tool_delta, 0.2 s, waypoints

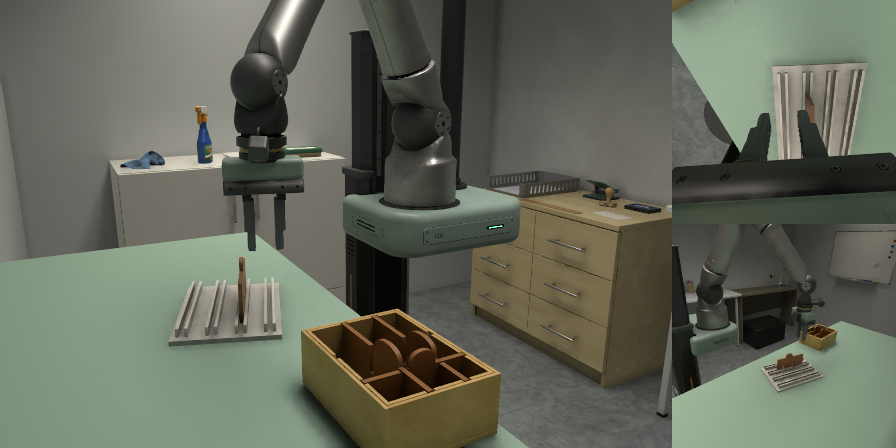R -105 224 791, 0 100 0, -99 0 -17, 28. Camera 361, 0 24 97, 100 1 0

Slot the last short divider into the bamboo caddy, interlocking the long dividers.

R422536509500499504500
